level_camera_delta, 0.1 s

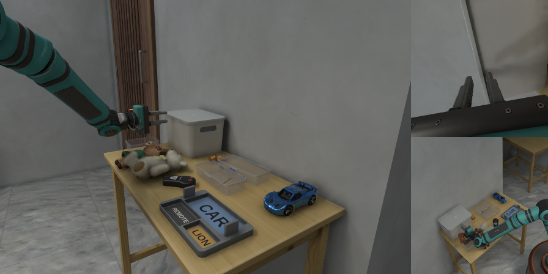R -172 213 1031, 84 0 54, 0 100 0, 26. Base. Camera 370, 0 28 96, 100 -1 0

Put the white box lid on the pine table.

R515500508
